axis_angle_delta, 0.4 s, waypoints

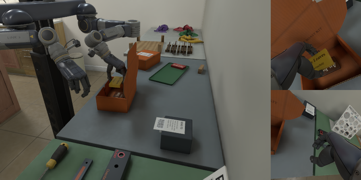R 473 -232 169, 0 0 -100, 100 -1 0, 28, tips 15 25 124, 24 68 125, 6 69 125, -10 41 66, -22 39 60. L 461 15 117, 0 0 -100, -92 -39 0, 53, tips 15 -11 124, 23 -79 125, 7 -79 125, -10 -43 56, -22 -41 51. Base. Camera 1030 -653 539, -49 72 -48, 83 56 -1

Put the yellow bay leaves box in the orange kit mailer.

right gripper: 2.8; thumb: 0.0 0.0 0.0; index: 0.0 0.0 0.0; middle: 0.0 0.0 0.0; ring: 0.0 0.0 0.0; little: 0.0 0.0 0.0
left position: 0.0 0.1 -3.7; gripper: 3.8; thumb: 0.1 -1.1 -0.1; index: -0.1 0.6 -0.1; middle: 0.0 0.6 -0.1; ring: 0.0 0.0 0.0; little: 0.0 0.0 0.0
base: 0.0 0.0 0.0
